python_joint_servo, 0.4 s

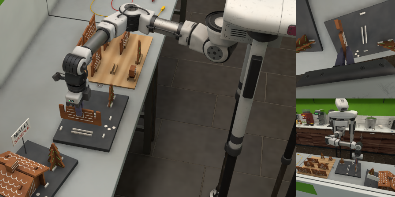R joints 14 93 -87 93 -86 94 -99, 696 291 118, -1 -1 -100, -2 -100 1, 6. Torso joints 678. Base. Camera 194 1468 1383, 15 -71 -69, -97 -23 3
arm.servo_j([0.246, 1.628, -1.521, 1.626, -1.503, 1.632, -1.733])
arm.gripper.move(0.006)
torso.move(0.678)
base.move(0.000, 0.000, 0.000)

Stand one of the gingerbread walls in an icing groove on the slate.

arm.servo_j([0.227, 1.583, -1.570, 1.618, -1.555, 1.579, -1.761])
